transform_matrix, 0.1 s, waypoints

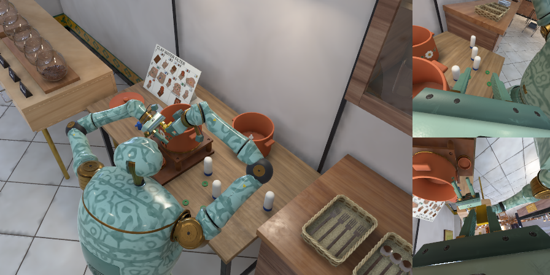R 427 56 450, 0 72 -70, -100 1 0, 25. L 494 128 291, -1 -89 -46, -100 0 0, 46. Base. Camera -351 -602 1429, 59 37 -72, 52 -85 -1
right matrix: -0.005 -1.000 0.004 0.427 -0.698 0.006 0.716 0.056 -0.716 0.001 -0.698 0.450; gripper: 0.025
left matrix: 0.000 -1.000 -0.006 0.494 -0.456 0.005 -0.890 0.128 0.890 0.003 -0.456 0.291; gripper: 0.046
base: 0.000 0.000 0.000

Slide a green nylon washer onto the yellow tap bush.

right matrix: -0.005 -1.000 0.004 0.427 -0.698 0.007 0.716 0.055 -0.716 0.001 -0.698 0.450; gripper: 0.015
left matrix: 0.047 -0.999 -0.012 0.470 -0.689 -0.024 -0.724 0.095 0.723 0.043 -0.690 0.236
base: 0.000 -0.001 0.000
